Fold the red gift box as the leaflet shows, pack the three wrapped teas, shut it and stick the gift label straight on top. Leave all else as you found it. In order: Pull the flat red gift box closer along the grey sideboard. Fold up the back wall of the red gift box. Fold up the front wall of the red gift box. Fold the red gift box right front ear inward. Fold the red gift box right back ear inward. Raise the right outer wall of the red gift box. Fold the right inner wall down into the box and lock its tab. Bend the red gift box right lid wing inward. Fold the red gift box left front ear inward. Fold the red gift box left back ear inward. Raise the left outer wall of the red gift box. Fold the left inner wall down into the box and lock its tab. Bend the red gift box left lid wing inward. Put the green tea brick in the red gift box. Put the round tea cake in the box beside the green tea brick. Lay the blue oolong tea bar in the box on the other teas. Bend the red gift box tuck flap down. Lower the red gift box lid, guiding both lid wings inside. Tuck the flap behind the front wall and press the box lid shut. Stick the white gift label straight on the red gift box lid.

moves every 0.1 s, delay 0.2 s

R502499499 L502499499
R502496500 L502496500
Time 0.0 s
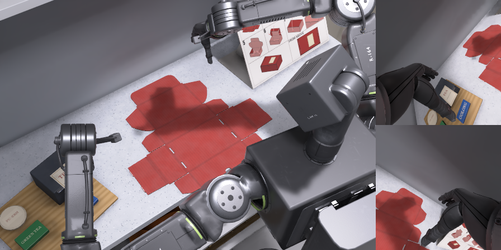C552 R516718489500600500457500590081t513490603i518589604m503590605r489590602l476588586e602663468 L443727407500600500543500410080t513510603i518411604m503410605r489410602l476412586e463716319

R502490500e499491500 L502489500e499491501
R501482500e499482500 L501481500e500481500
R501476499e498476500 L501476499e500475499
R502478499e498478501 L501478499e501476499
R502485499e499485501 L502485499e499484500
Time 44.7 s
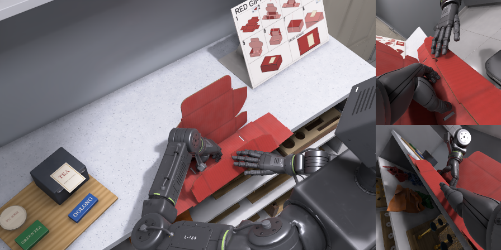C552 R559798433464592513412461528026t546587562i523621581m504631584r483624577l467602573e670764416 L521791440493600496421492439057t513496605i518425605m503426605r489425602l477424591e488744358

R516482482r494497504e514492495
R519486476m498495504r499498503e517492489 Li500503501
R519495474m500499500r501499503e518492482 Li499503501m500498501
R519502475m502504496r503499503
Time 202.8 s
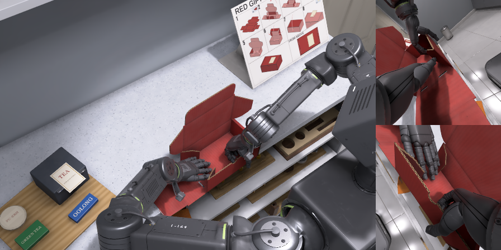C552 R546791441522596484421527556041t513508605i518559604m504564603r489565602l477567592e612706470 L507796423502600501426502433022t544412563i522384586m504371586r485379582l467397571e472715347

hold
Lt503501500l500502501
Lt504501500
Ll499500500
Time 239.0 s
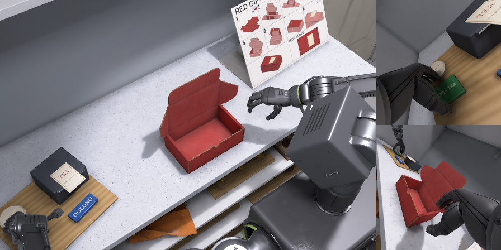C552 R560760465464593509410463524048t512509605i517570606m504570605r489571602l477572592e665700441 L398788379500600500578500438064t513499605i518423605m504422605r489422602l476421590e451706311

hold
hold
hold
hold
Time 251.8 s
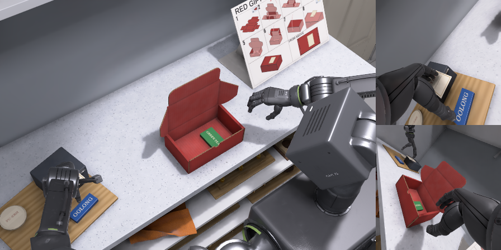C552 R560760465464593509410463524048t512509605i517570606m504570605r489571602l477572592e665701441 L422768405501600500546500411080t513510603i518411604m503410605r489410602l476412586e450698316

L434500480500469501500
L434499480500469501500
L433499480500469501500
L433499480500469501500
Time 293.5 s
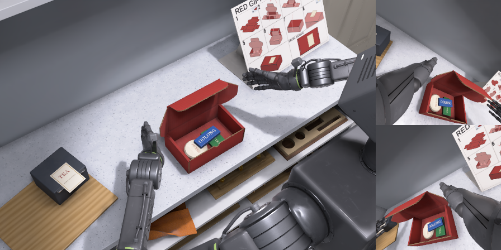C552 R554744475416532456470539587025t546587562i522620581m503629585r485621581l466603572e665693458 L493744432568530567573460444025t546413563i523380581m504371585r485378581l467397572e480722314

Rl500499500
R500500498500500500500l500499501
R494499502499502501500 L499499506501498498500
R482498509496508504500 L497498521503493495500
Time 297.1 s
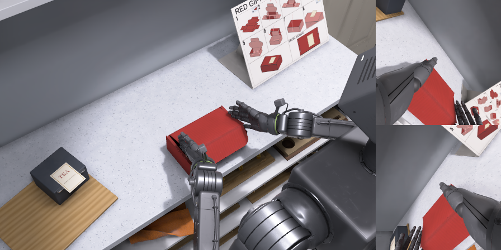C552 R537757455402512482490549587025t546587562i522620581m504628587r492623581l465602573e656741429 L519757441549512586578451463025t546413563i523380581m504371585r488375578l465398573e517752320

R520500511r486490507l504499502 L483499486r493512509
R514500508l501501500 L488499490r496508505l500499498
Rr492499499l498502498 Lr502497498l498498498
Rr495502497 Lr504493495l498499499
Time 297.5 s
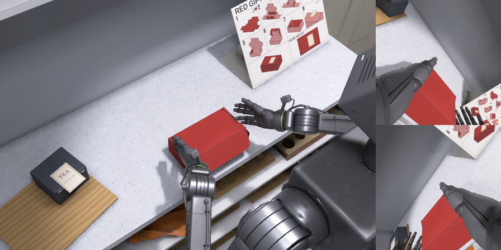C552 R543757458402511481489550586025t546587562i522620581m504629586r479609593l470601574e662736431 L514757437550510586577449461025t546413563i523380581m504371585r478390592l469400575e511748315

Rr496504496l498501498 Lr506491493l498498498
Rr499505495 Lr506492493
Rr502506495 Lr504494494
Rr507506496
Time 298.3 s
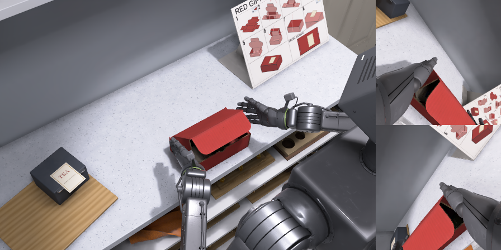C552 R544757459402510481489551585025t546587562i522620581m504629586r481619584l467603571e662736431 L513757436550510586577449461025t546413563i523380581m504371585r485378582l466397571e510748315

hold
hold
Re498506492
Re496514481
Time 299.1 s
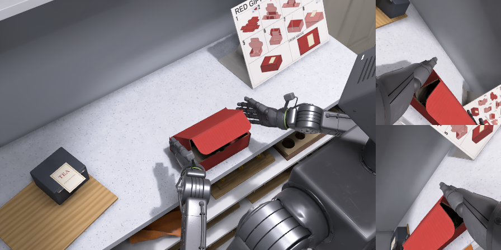C552 R544757459403511480488551585025t546587562i522620581m504629586r485621582l467603571e661741423 L513757436550510586577449461025t546413563i523380581m504371585r485378582l466397571e510748315

Re483520464
hold
hold
hold
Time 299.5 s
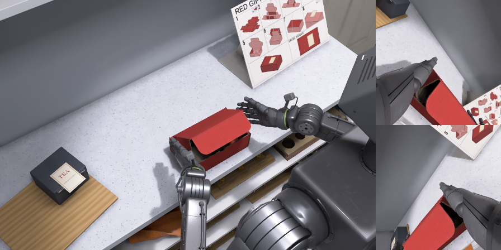C552 R544757459403511480488551585025t546587562i522620581m504629586r485621582l467603571e656748412 L513757436550510586577449461025t546413563i523380581m504371585r485378582l466397571e510748315

hold
hold
R506495500506490497500 L508496486499507509500
R512491501511480494500 L515493472499514518500
R518488503515472491500 L520490460498519525500
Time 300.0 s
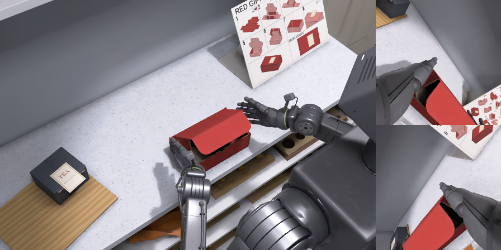C552 R544757459403511480488551585025t546587562i522620581m504629586r485621582l467603571e656748412 L513757436550510586577449461025t546413563i523380581m504371585r485378582l466397571e510747314

R522487504516469489500 L521490457498521528500
R523488507517468489500e524427571 L519489456498522529500
R522489509517469489500 L518490457498523529500
R518492509518469490500 L517492462498522529500
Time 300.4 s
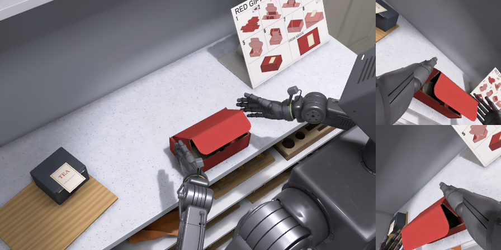C552 R549754458414524456467539586025t546587562i522620581m504629586r485621582l467603571e667729436 L519755424561527574579469447025t546413563i523380581m504371585r485378582l466397571e500738303

R513495507518469491500 L519496470497520530500e472467491
R507500504519468492500 L523502484496517531500e483486505
R502505502519468494500 L526507497496515533500
R497509501519467495500 L528512508496512534500
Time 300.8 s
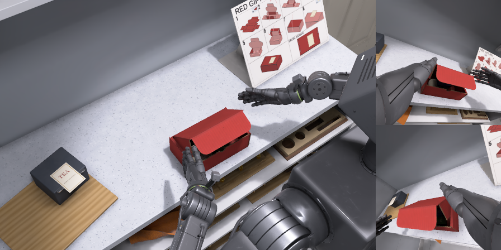C552 R555753460436544436443528577025t546587562i522620581m504629586r485621582l467603571e666717447 L525753413564550558571492430025t546413563i523380581m504371585r485378582l466397571e491727299

R494511502519468495500 L528513513496511534500
R491512503520468495500 L527514515496510534500
R490511504520468495500 L526513515496510534500
R489510506520468495500 L525512515496510534500
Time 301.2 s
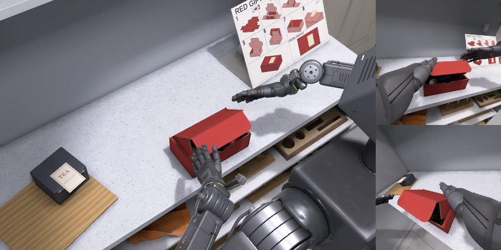C552 R555756461464561429420518557025t546587562i522620581m504629586r485621582l467603571e657720450 L533758415547574547559513421025t546413563i523380581m504371585r485378582l466397571e494735308

R487509507520468495500 L524511516495510535500
R485508508520469495500 L522509516495510535500e515518544
R485507507519470495500 L520509516496510533500
R489508502515478496500 L513512515500507524500
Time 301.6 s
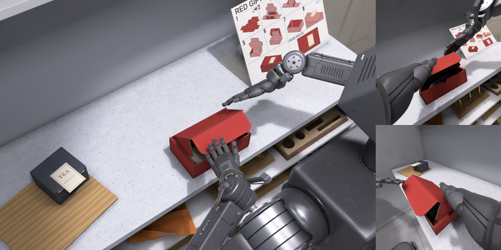C552 R552761463492577437405513528025t546587562i522620581m504629586r485621582l467603571e644720455 L540763420520590539542529414025t546413563i523380581m504371585r485378581l466397571e500743321

R494509495510487498500 L506517513503504514500
R498510489506494500500 L500521512506501506500
R500510486504497501500 L498523511507500503500
R501508489504498501500 L496524511
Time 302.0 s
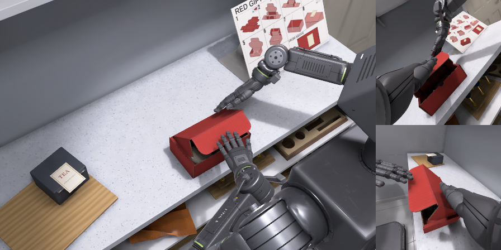C552 R549764465509586450401514507025t546587562i522620581m504629586r485621582l467603571e636720456 L543767425498593538527537411025t546413562i523380581m504371585r485378581l466397571e503745328

R501506494504498501500 L495525510
R502505498505497501500i501500500m500498502 L493525511
R502506499506496501500 L492524511e500500506
R503508498508496503500m500498501 L495521506m500501501r500501501
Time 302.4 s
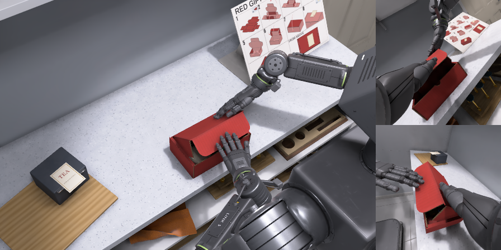C552 R549766462509588454401513505025t546587562i522621581m504629586r485621582l467603571e638721456 L542775429496590543526542413025t546413563i523380581m504371585r485378581l466397571e505747328

R504511496510496505500m500499500 L500517500
R505514494513497507500i501499501m502499500 L504514495m499502502
R505515494514497508500m502499501 L506512491m499502503
R504514495513498508500m502499501 L507506484m499502503
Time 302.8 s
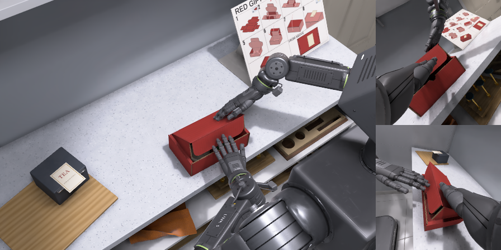C552 R550769462507593463400509502026t546587562i522621581m502629584r485621582l467603571e641722454 L540782431496590544526543413025t546413563i523380581m504370584r485379582l466397571e506747328

R503511497510498506500m502497503 L509499477
R502509497508499504500i501498503 L510492472m500501500
R502509496507499503500m501497504 L509489472498500500500m500499499
R503513494510499504500i500497504 L499483484489500501500e487494503
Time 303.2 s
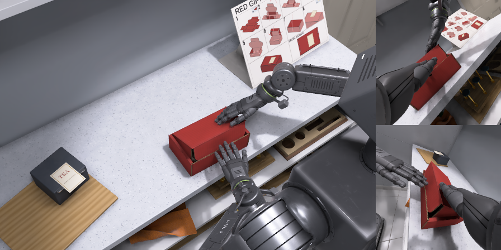C552 R551774462499597476400499501026t546587562i523622579m504630584r485621582l467603571e645723452 L543784426497590543526542413024t546413562i523380581m503372587r485379582l466397571e507747323

R505518493514499506500i500498502m501497504 L488479499479501503500
R506523492516499507500m501498503 L478482516475502502500m500500499
R506523492516499507500 L475490525476502500500m500499498
R504517493512499505500i500497503 L481503521484502499500
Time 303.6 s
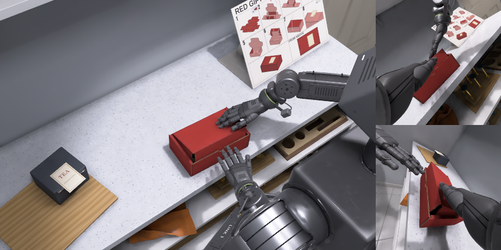C552 R552778461493599487400493500026t546587562i523621581m503630584r485621582l467603571e649725449 L542779421495595531526531409025t546413562i523380581m503371586r485379582l466397571e503745327

Rm502496505 L489512513m500499498r500499500
Rm503496505r501500500 L496519504
Ri501498503 L499521501
Rm503495505 L499516500r500500499
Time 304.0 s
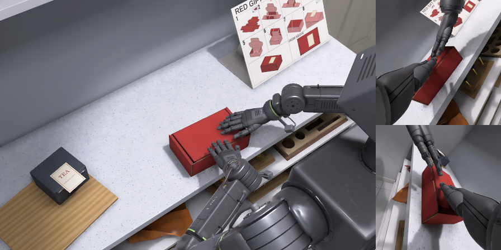C552 R552783460487599500401487498026t546587562i522620581m502631584r485622582l467603571e652727447 L536780427496599514524514404024t546413562i523379581m503373588r485378582l466397571e500744335

Ri501500501 Lr500499498
R500500500i500501498m501498502
Lm500499498r500499499
Ri499502498 Lm500499498
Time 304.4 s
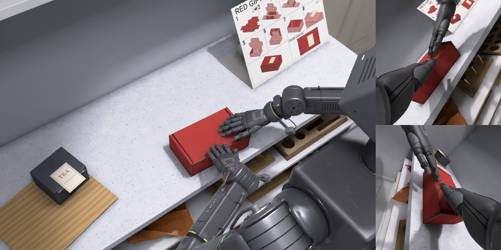C552 R553783459488599500401488498024t546587562i523619583m505628587r486622582l467603571e652727447 L536784427496599514524515404025t546413562i523379581m503372587r486379583l466397571e501744334

Ri500502497m500498502 L500502499m500499497
Lr499498498
Lm500499497
R502496500m499499502 L498492496m500499497
R505489500 L494476490m500500498
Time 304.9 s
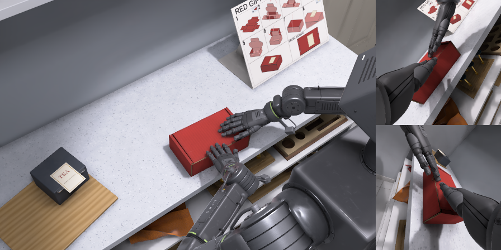C552 R553783459488599500401488498024t546587562i522619584m505628586r486622582l467603571e652727447 L535785427496599515524515404025t546413562i523379581m504371586r485378582l466397571e501744334

R508482500 L487461483500500500500m500499497e478486489
R510477500m499500499 L478454477504501500500m500498497e471479480
R511476499 L467458473508501501500m500498498e465472465
R511476500m500500499 L454467472514503501500
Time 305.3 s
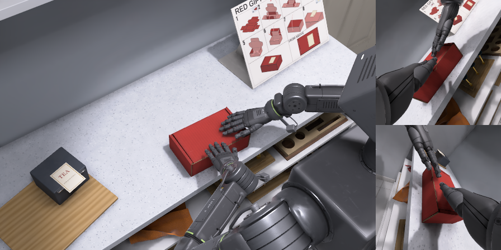C552 R554780460488599500401488498023t546587562i522619584m504627588r486622582l467603571e655725448 L533777424496599515524515404025t546413562i523379581m504372587r485378582l466397571e496741331

R510475499499500501500m500499500 L444476471518504502500
R509474499498501501500m500503496 L439481471520504502500m500498497
R507473497497502503500 L437483471521504503500m500499498
R506473496495504504500 L438483472522505503500
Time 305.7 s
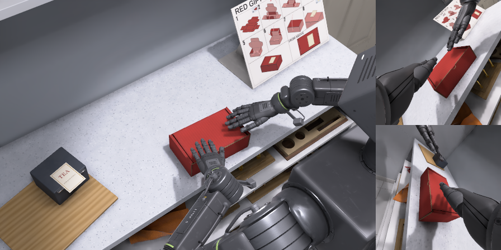C552 R558772460487599500401487498022t546587562i522619584m504624591r486622582l467603571e659720449 L518766416495595529521530407025t546413562i523379581m504370585r485378582l466397571e486728313

R504472495494505506500e512487502 L438484472522505503500
R502473494492506507500 L441484473521506503500m500498498
R501472493492507508500 L443484474521506503500
R500472493491507509500 L441486474520506503500
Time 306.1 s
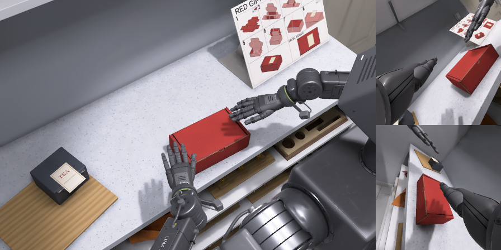C552 R559763459483598495402483503023t546587562i522619584m504626589r486622582l467603571e663716449 L498760408495585552516552416025t546413562i523379581m504372587r485378582l466397571e484714294

R500471492491507509500 L436490469519505503500m500499499e587568476
R501472492491507509500 L432492464518503504500e583571499
R501472492491508509500 L433492463519502503500e561559519
R500472492490508509500 L436490466520503503500e531542531
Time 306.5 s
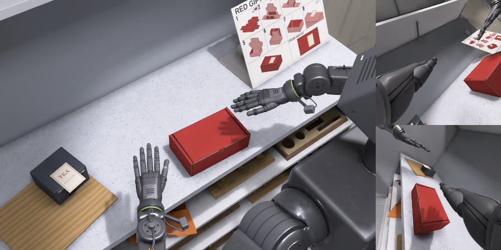C552 R559754456473595487404474513023t546587562i522619584m504626589r486622582l467603571e667713449 L479754402497570571508571430026t546413562i523379581m504369584r485378582l466397571e505730285

R500472492490507509500m500499500 L437488470522504502500
R499472492490507509500m500503496 L437487472522504502500
R500476492492506508500m500503496 L446488476519503502500
R500484494 L465491483
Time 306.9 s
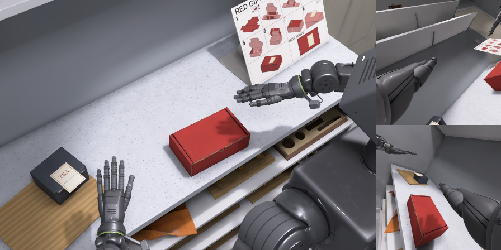C552 R558745454462590480409467524022t546587562i522619583m504625591r486622582l467603571e670711448 L458750392498553585503585447026t546413562i523379581m504369584r485378582l466397571e511741296

L484496491506500501500
L496498497502500500500
L500499499
hold
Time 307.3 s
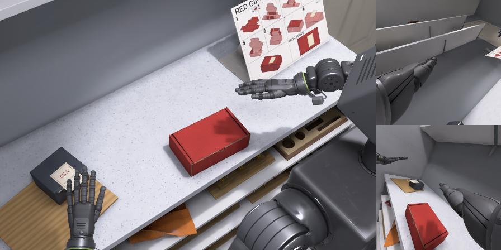C552 R558740452456587477412464530023t546587562i523619583m504626589r486622582l467603571e672710447 L446747387499541591500591459026t546413562i523379581m504369584r485378582l466397571e507742301

hold
hold
L501500500
L501500500
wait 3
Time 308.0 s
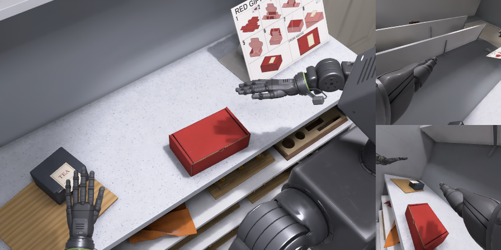C552 R558740452456587477412464530023t546587562i523620583m504626589r486622582l467603571e672710447 L446747387499540591500591460026t546413562i523379581m504369584r485378582l466397571e507742301

Lt508505503i500503504m500502502r500500499
Lt519525515i499511511m501509509r501516513l501505505
Lt514550531i498519517m501520516r503557518l504529516
Rm500499500 Lt487571538i498525518m501533518r506583492l512560505
Rm500503496 Lt455575528m501531512r506568461l515563477
Rm500503496 Lt455550514i499514507r504533459l508540466
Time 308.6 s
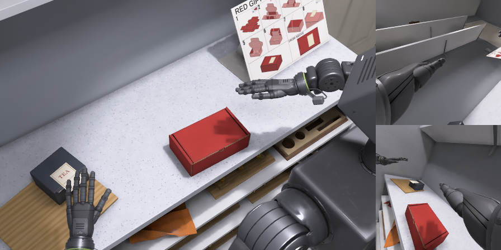C552 R558740452456587477412464530023t546587562i523620583m504626589r486622582l467603571e672710447 L446747387499540591500591460043t565444583i521393594m505383597r487415601l469414584e507742301

Lt471530500m500509501l506512473
Lt489513497l503501492
Lt493506498m500501500r500500496l502500496
Ll501500497 B499506496
